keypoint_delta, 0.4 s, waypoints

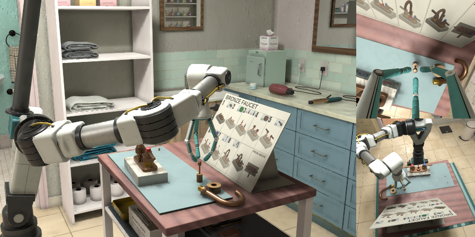R 73 480 1330, 0 100 0, 20 0 -98, 27, tips 0 -20 199, 17 10 200, -17 10 200. Base. Camera 581, 0 25 97, 100 1 0

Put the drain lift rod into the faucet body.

R499519500501499506503500497t500499500i500500500m499500500 B500500500
